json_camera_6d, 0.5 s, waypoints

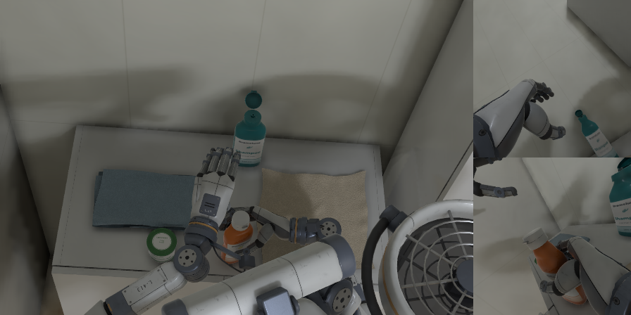R -13 186 1712, -85 53 -4, -52 -81 27, 59, tips 15 11 124, 21 85 126, 4 84 125, -13 84 122, -27 85 109. L -13 33 1556, 19 -42 89, -19 87 46, 70, tips 15 -4 124, 21 -89 126, 4 -90 125, -12 -90 122, -28 -91 108. Camera 1625, 8 -54 -83
{"right": {"position": [-0.013, 0.186, 1.712], "rotation": [-0.114, -0.247, -0.962, -0.518, -0.812, 0.270], "gripper": 0.059, "thumb": [0.015, 0.011, 0.124], "index": [0.021, 0.085, 0.126], "middle": [0.004, 0.084, 0.125], "ring": [-0.013, 0.084, 0.122], "little": [-0.027, 0.085, 0.109]}, "left": {"position": [-0.013, 0.033, 1.556], "rotation": [0.963, 0.257, -0.087, -0.191, 0.869, 0.456], "gripper": 0.070, "thumb": [0.015, -0.004, 0.124], "index": [0.021, -0.089, 0.126], "middle": [0.004, -0.090, 0.125], "ring": [-0.012, -0.090, 0.122], "little": [-0.028, -0.091, 0.108]}}

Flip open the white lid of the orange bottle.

{"right": {"position": [-0.030, 0.190, 1.706], "rotation": [-0.116, -0.250, -0.961, -0.523, -0.807, 0.273], "gripper": 0.049, "thumb": [0.015, 0.018, 0.124], "index": [0.021, 0.079, 0.125], "middle": [0.004, 0.080, 0.125], "ring": [-0.013, 0.077, 0.122], "little": [-0.027, 0.079, 0.110]}, "left": {"position": [-0.013, 0.033, 1.556], "rotation": [0.962, 0.257, -0.087, -0.191, 0.869, 0.456], "gripper": 0.070, "thumb": [0.015, -0.004, 0.124], "index": [0.021, -0.089, 0.126], "middle": [0.004, -0.089, 0.126], "ring": [-0.012, -0.090, 0.122], "little": [-0.028, -0.091, 0.109]}}
